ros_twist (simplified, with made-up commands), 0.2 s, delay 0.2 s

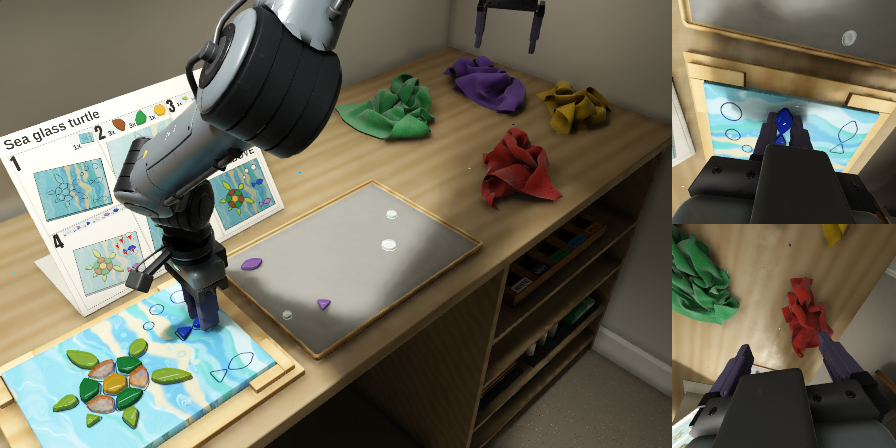R 130 -320 255, 0 0 -100, -94 -34 0, 94. L 227 440 45, 0 0 -100, -98 19 0, 22. Base. Camera -329 829 708, 49 -63 -61, -79 -61 -1

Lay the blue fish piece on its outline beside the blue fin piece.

right_twist: {linear: {x: 0.000, y: 0.000, z: 0.000}, angular: {x: 0.00, y: 0.00, z: 0.00}}
right_gripper: {position: 0.094}
left_twist: {linear: {x: 0.000, y: 0.000, z: 0.000}, angular: {x: 0.00, y: 0.00, z: 0.00}}
left_gripper: {position: 0.037}
cmd_vel: {linear: {x: 0.000, y: 0.000}, angular: {z: 0.00}}
